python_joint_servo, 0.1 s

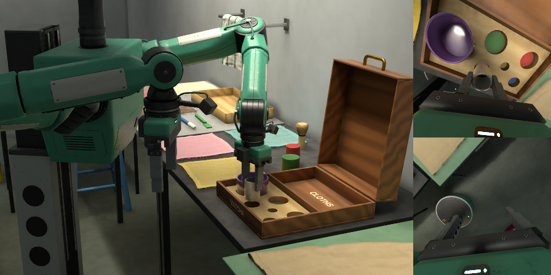R joints 40 107 -24 121 -71 97 -157, 364 -513 314, 0 0 -100, 0 -100 0, 110. L joints 104 16 -118 108 -84 63 -49, 491 12 90, 0 -1 -100, 70 -72 1, 43. Torso joints 597. Base. Camera 620 -1576 732, -15 94 -30, 99 16 -1
right.servo_j([0.695, 1.859, -0.426, 2.104, -1.232, 1.700, -2.742])
right.gripper.move(0.110)
left.servo_j([1.816, 0.286, -2.055, 1.887, -1.465, 1.101, -0.848])
left.gripper.move(0.043)
torso.move(0.597)
base.move(0.000, 0.000, 0.000)

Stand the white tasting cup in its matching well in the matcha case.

left.servo_j([1.809, 0.284, -2.060, 1.885, -1.475, 1.096, -0.845])
left.gripper.move(0.041)
